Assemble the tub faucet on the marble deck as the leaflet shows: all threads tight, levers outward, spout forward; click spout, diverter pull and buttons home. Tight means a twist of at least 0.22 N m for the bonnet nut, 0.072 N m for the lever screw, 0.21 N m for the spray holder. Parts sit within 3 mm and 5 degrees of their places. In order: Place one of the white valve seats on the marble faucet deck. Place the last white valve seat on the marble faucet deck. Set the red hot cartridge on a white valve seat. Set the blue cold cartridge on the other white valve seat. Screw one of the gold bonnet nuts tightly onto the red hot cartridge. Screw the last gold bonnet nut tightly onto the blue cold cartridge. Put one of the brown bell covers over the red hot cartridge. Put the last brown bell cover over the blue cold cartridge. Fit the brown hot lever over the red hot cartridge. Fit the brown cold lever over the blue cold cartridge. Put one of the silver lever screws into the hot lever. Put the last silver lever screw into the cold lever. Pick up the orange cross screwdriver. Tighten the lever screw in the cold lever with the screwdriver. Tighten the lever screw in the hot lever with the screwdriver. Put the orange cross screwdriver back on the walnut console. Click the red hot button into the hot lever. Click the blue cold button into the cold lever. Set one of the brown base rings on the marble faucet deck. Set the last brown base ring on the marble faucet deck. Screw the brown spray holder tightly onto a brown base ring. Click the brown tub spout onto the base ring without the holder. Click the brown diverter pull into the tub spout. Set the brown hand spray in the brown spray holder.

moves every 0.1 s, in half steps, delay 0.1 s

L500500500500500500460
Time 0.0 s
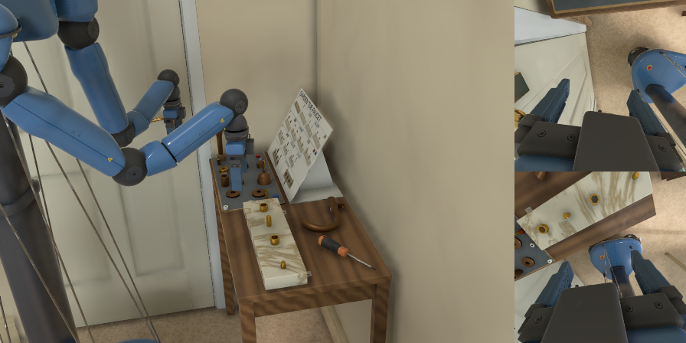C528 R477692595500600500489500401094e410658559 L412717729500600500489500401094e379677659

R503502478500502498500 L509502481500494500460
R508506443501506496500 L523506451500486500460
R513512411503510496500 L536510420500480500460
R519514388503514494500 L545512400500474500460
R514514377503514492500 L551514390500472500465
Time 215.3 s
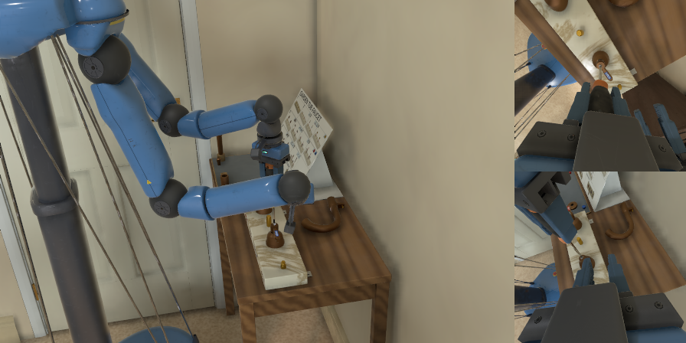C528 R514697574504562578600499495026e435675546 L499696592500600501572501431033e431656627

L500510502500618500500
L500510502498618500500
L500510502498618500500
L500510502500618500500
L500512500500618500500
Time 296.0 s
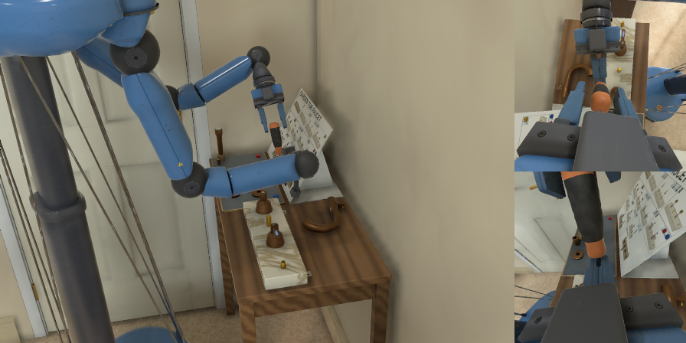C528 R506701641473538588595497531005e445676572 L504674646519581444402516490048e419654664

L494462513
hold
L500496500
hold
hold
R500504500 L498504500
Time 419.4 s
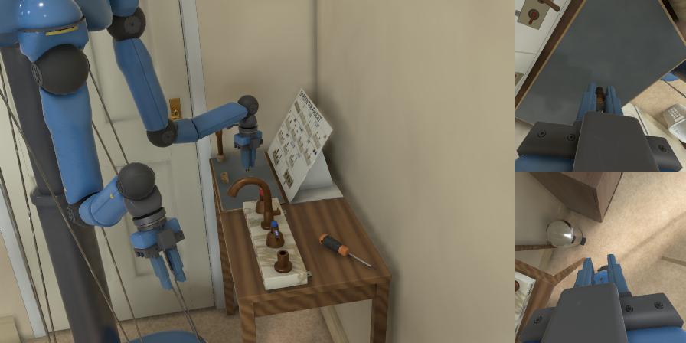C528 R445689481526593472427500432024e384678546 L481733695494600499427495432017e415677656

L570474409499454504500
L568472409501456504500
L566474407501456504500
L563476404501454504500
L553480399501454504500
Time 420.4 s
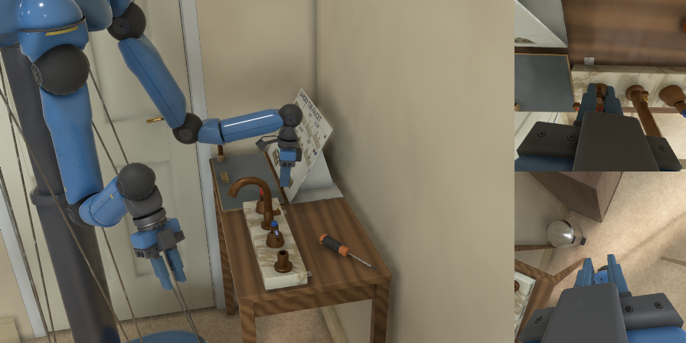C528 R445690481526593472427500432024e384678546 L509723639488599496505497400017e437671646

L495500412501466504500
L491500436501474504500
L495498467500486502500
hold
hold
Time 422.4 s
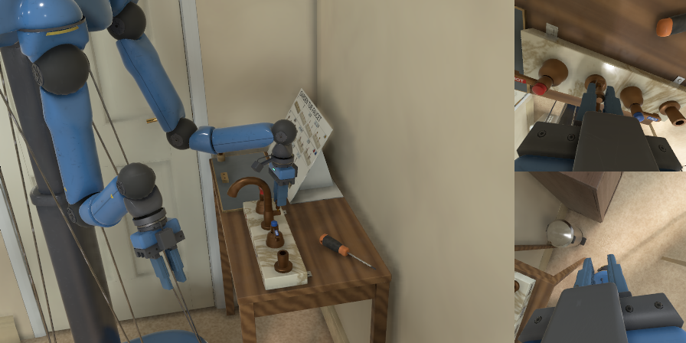C528 R445690481526593472427500432024e384678546 L504725617492600497533500406017e432673640

L498500500503500490500
L500500500503500494500
hold
hold
L500508500
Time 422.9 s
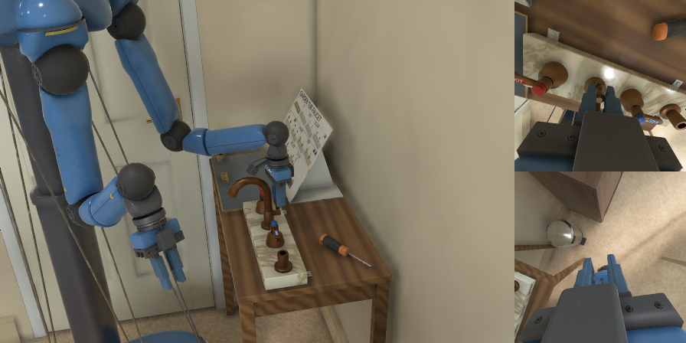C528 R444690481526593472427500432024e384678546 L504726617500600500533500406017e428674641

L500518500
L500520500
L500516500
L500524500
L500530502
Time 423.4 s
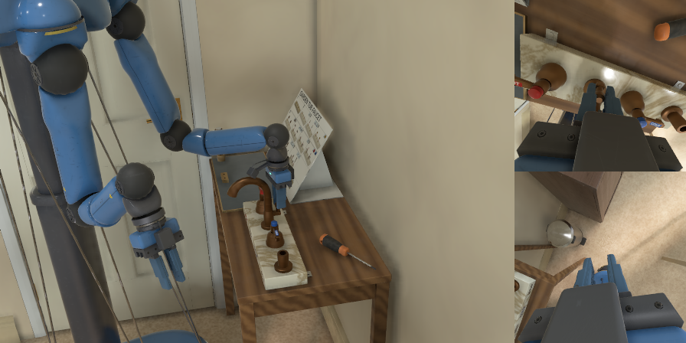C528 R444689481526593472427500432024e384678546 L504728617500600500533500406017e428674640

L500530502
hold
L498524502
hold
hold
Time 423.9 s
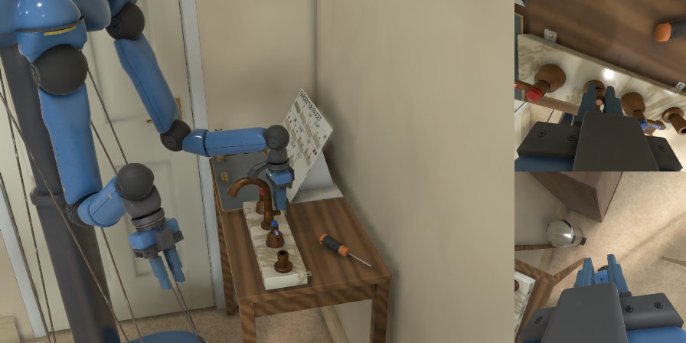C528 R444690481526593472427500432024e384678546 L504729617501600500533500406017e428674640

hold
L500508500
L500500500
L500496500
hold
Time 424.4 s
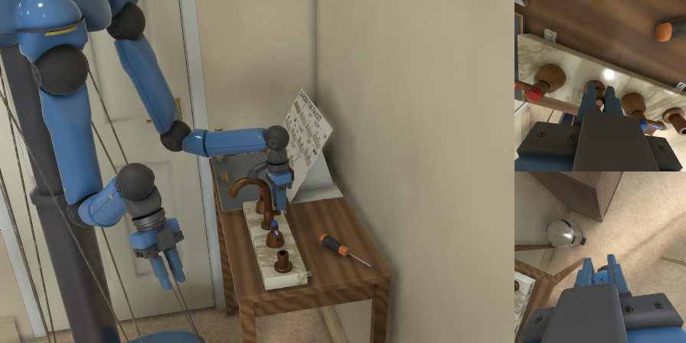C528 R444690481526593472427500432024e384679546 L504729617500600500533500406017e428675641

hold
hold
L500498500500500500510
hold
hold
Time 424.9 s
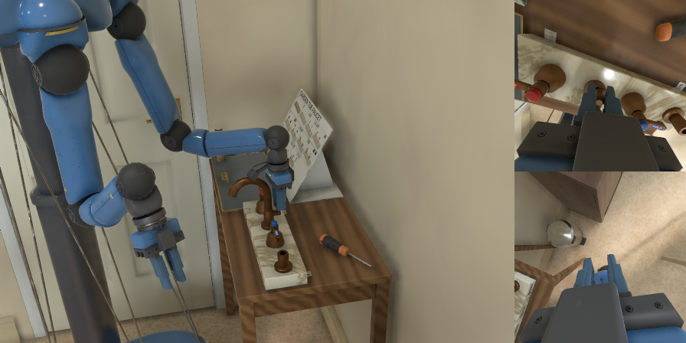C528 R445689481526593472427500432024e384679546 L504729617500600500533500406017e428674641

hold
hold
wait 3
L500494500
L500488500
L498482500
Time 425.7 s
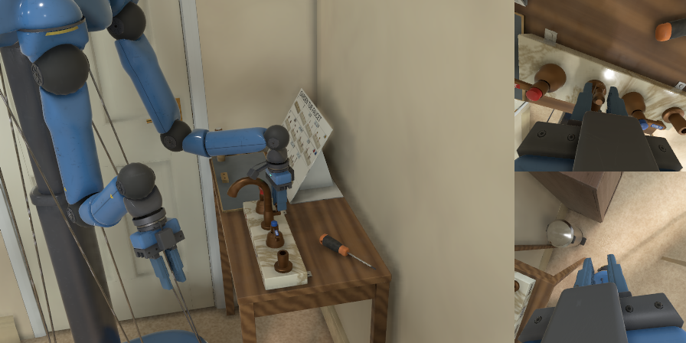C528 R445690481526593472427500432024e384678546 L504728617500600500533500406027e428674641

L497476504500500500513
L491472521
L481472544
L469480574
L459490599
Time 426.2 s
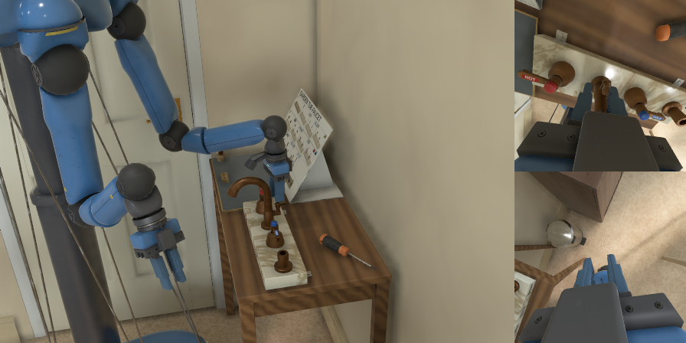C528 R445690481526593472427500432024e384678546 L502722622500600500533500406027e425675642

L453496610
L453496612
L455496611
L456496609
L453496610
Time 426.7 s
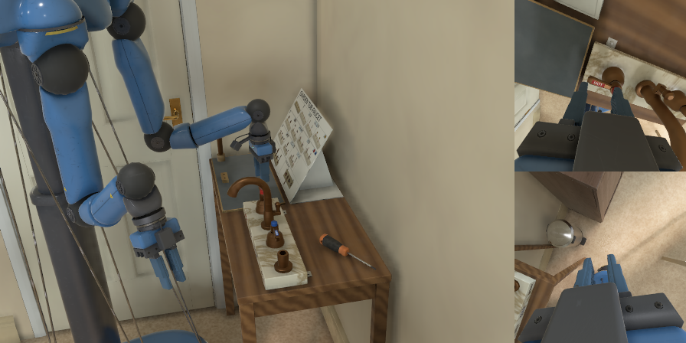C528 R444689481526593472427500432024e384678546 L490720651501600499533499406040e412678649

L453496610
L455494611
L455496613
L455496613
L455494613
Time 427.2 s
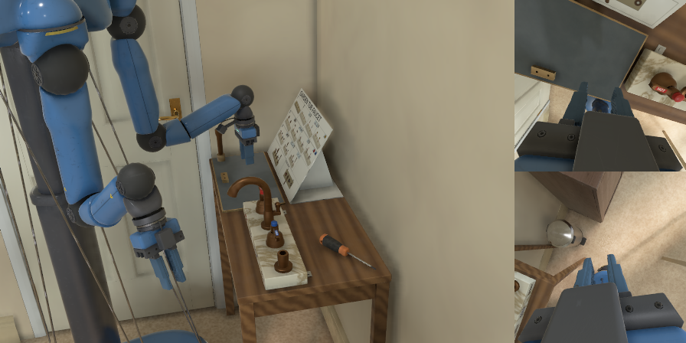C528 R444690481526593472427500432024e384678546 L478718682501600499533499406040e407679651

L455494613
L455496613
L455496613
L455494613
L455494613
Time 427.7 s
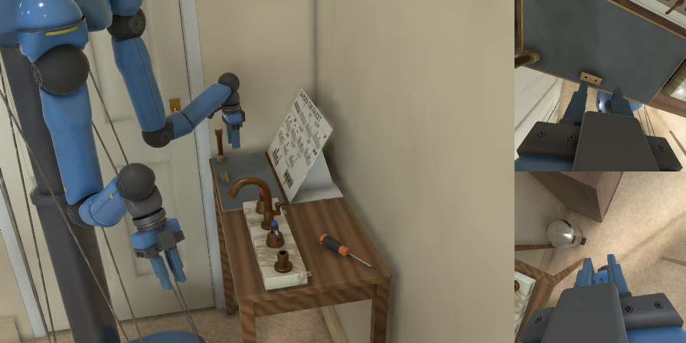C528 R445690481526593472427500432024e384678546 L466717713501600499533499406040e411678658

L455496613
L455496611
L458494607
L465494588
L475496563
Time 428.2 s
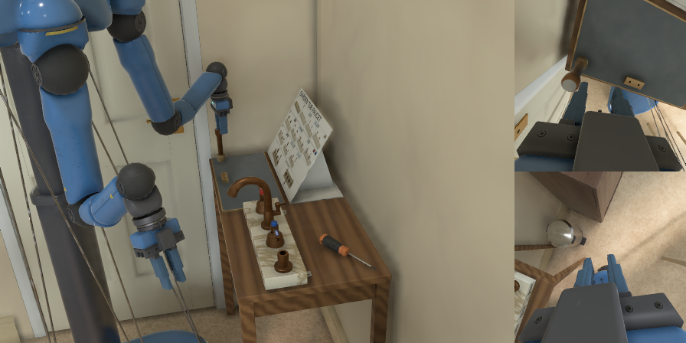C528 R445690481526593472427500432024e384678546 L454716743501600499533499406040e416674675

L487498534
hold
hold
L500498500
L500502500
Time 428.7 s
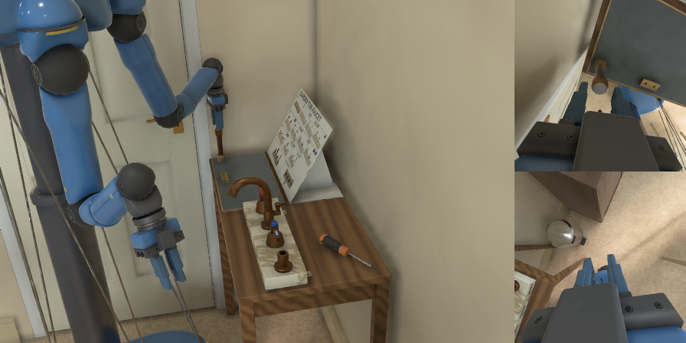C528 R445690481526593472427500432024e384678546 L450715751500600500533500406040e416672681

L500514502
L500530502
L500534500
L500528498
L500518500
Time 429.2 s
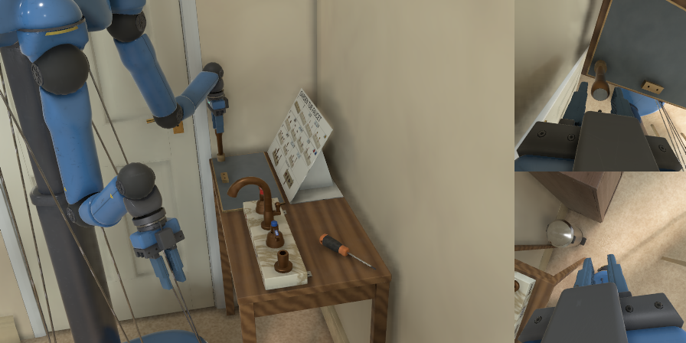C528 R444689481526593472427500432024e384678546 L450721752500600500533500406040e416672680

L500510500
hold
hold
L500500500500500500461
hold
hold
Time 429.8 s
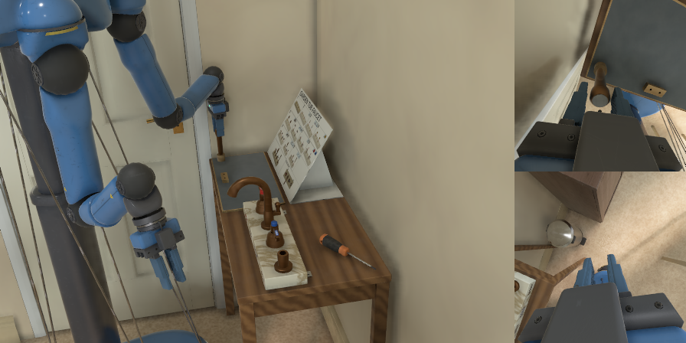C528 R445690481526593472427500432024e384678546 L450723751500600500533500406040e416672680

L500498500
hold
hold
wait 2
L500486500
L500474500
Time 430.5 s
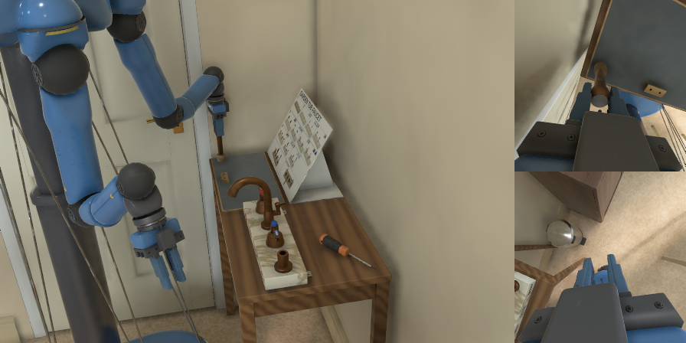C528 R445690481526593472427500432024e384678546 L450723751500600500533500406029e416672680

L500466500
L503460494
L518464472
L540474447
L558482424500500498500
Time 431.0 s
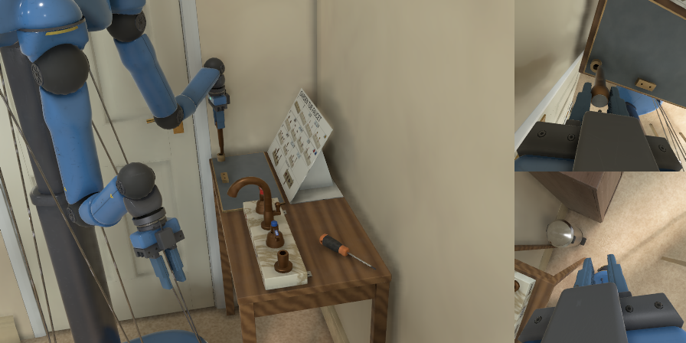C528 R444689481526593472427500432024e384678546 L453714747500600500533500406029e417672679

L570484409
L573484402500500498500
L575484402
L575486404500500498500
L573486404
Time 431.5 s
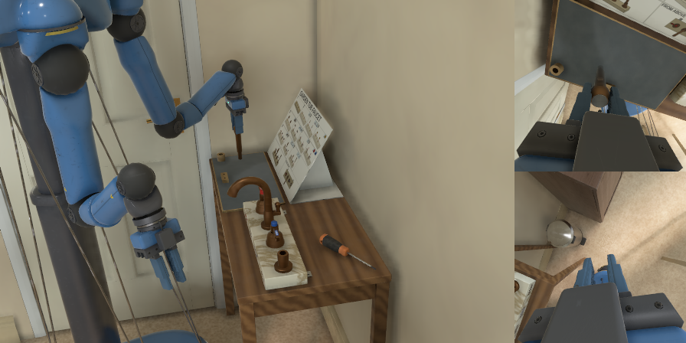C528 R445690481526593472427500432024e384678546 L473710722501600501533501406029e418675667

L575484402499500496500
L575484402
L575486402
L575484402500500498500
L577484402501500496500
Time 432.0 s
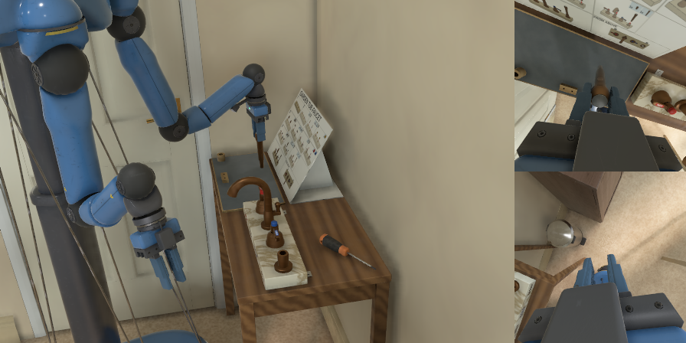C528 R445690481526593472427500432024e384678546 L493706695503600501533500406029e423675661

L577484402
L571486399
L568486399500500498500
L562488394501500496500
L553490389
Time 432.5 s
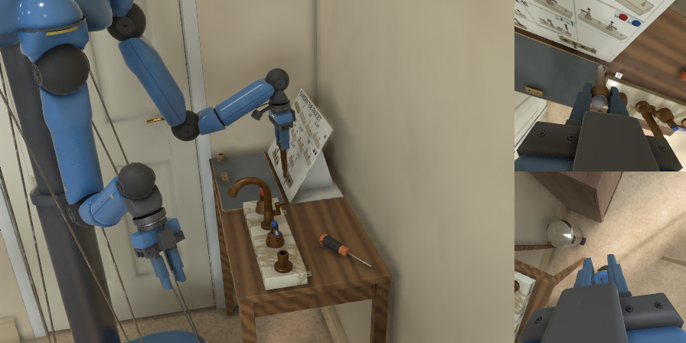C528 R445690481526593472427500432024e384678546 L512702667505600503533501406029e434672655

L544492383
L536494382498500498500
L528496381499500496500
L524498378
L522498378500502498500
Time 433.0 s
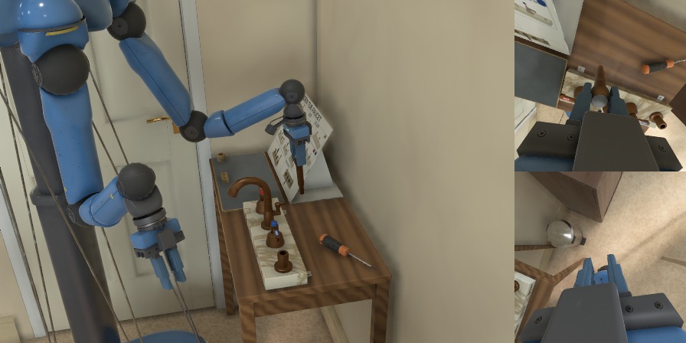C528 R445690481526593472427500432024e384678546 L522701634507600503533500406029e442669644

L522498380
L522498380500500498500
L520498378
L510498378499500496500
L498498378
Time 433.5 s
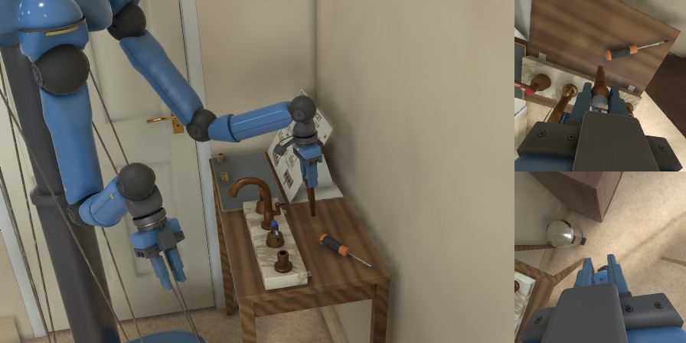C528 R445690481526593472427500432024e384678546 L527701600508600503533501406029e450662630

L477498383
L456496390500500498500
L433498403
L421498418500500498500
L426498439
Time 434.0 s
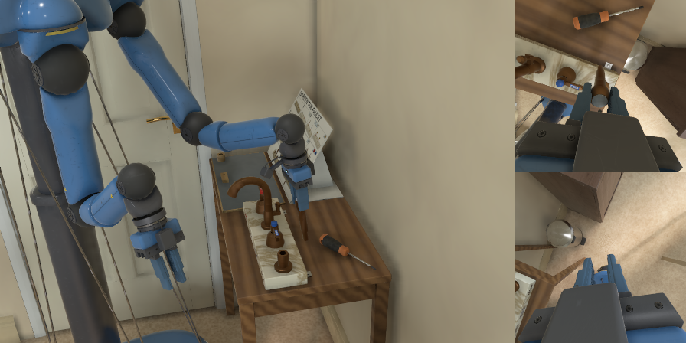C528 R445690481526593472427500432024e384678546 L515701570511599504533500406029e448659616

L445498460500500498500
L473500480
L491500495
hold
hold
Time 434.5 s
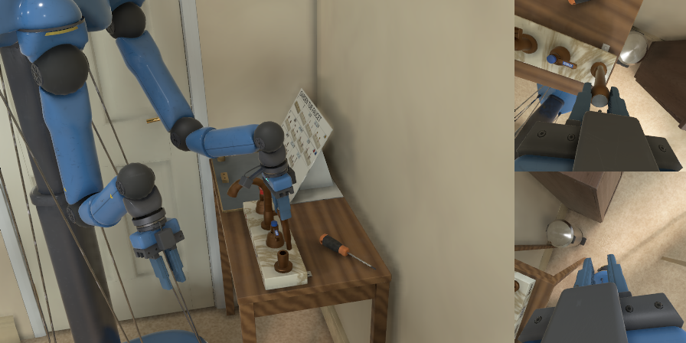C528 R445690481526593472427500432024e384678546 L505701562512599504533500406029e441661612

L484506496
L471510492
L477508493
L490504497500500502500
L496502499
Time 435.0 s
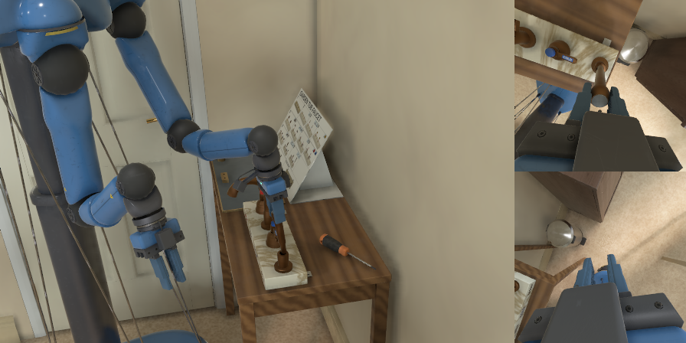C528 R444690481526593472427500432024e384678546 L501703561512599504533500406029e438663613

L498502500
L496500499
L496498499
L498498500498500502500
L500498500497500504500
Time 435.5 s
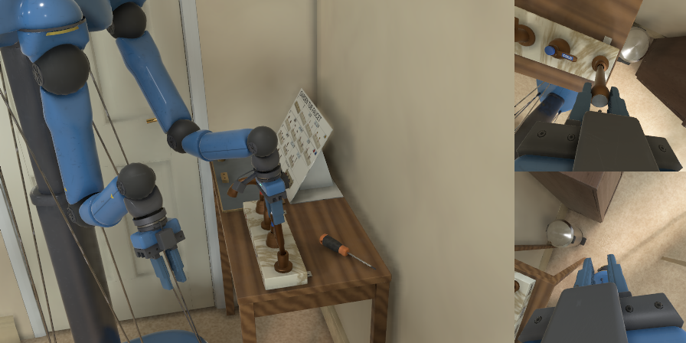C528 R445690481526593472427500432024e384678546 L501704561511599504533500406029e438663613

L504498501497500508500
L508498503496500512500
L512498504496500512500
L512498504496500512500
L509500505497500508500
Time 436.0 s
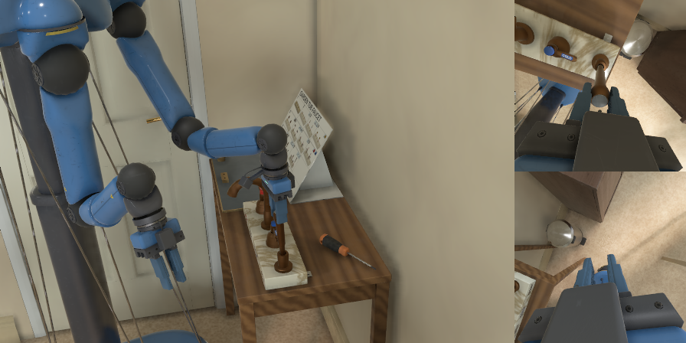C528 R445690481526593472427500432024e384678546 L503704562503600501533500406029e442661613

L506500503497500504500
L502500500
L500502500
hold
hold
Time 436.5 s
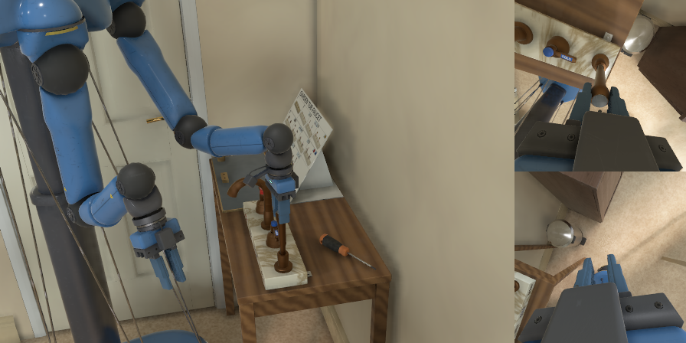C528 R444690481526593472427500432024e384678546 L504704562500600500533500406029e444660613

hold
L500510500
L500520502
L500524502
L500522500
L500512500
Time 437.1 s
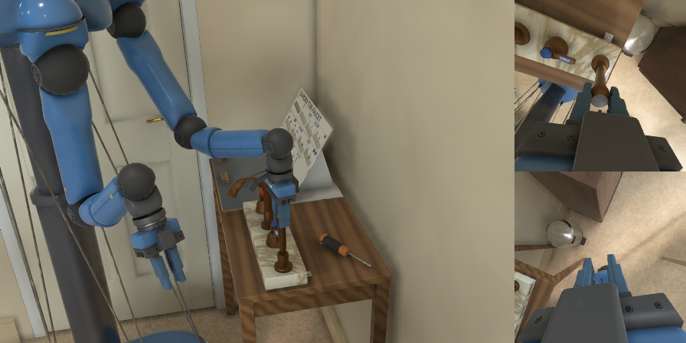C528 R445690481526593472427500432024e384678546 L504708562500600500533500406029e443660613

L500502500
hold
hold
L500502500500500500510
hold
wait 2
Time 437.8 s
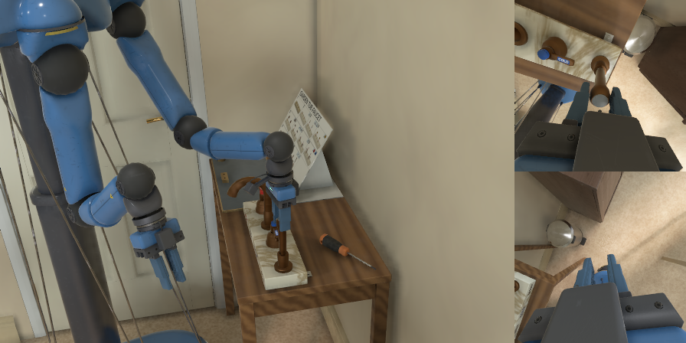C528 R444690481526593472427500432024e384678546 L504710562500600500533500406039e443660613

hold
hold
hold
hold
L500490500
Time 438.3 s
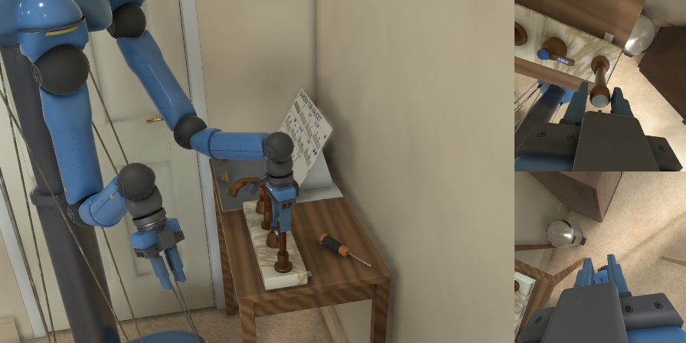C528 R445690481526593472427500432024e384678546 L504710562500600500533500406039e443660613

L500480500
L500472500
L498468502
L488466510496500497500
L475468521493500493500
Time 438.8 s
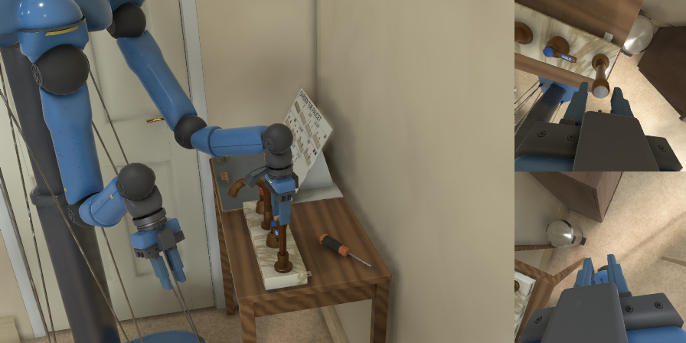C528 R445690481526593472427500432024e384678546 L504703562501600499533499406039e444660613

L454476538488500484500
L436482553483500479500
L428486560481500477500
L428486560481500477500
L440488548485500482500
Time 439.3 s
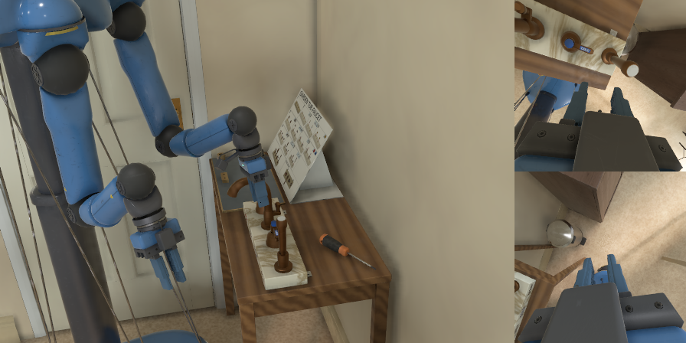C528 R445690481526593472427500432024e384678546 L489697575518597485531480407039e426673628

L459492534488500486500
L479496517
L495500505498500498500
hold
hold
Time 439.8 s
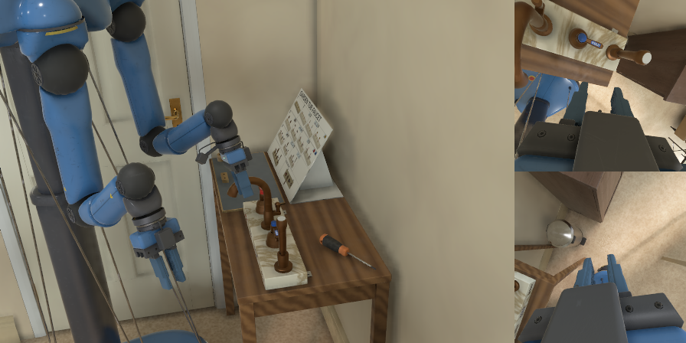C528 R444690481526593472427500432024e384678546 L481696581526594477529470409039e411678640

hold
hold
hold
hold
hold
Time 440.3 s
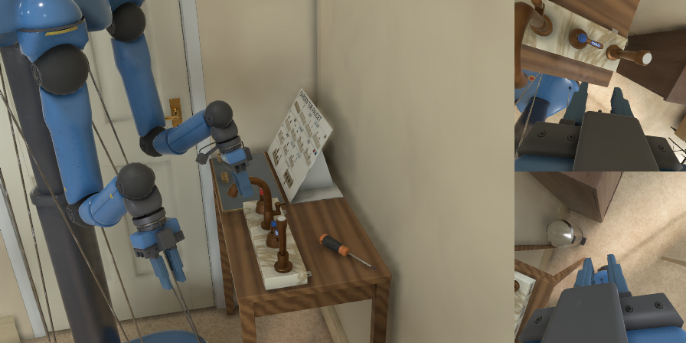C528 R444689481526593472427500432024e384678546 L481696582526594477529470409039e411678640

hold
hold
hold
hold
hold
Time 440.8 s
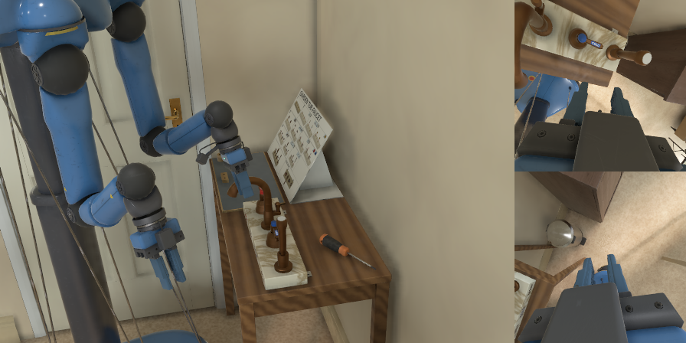C528 R445690481526593472427500432024e384678546 L481696581526594477529470409039e411678640

done
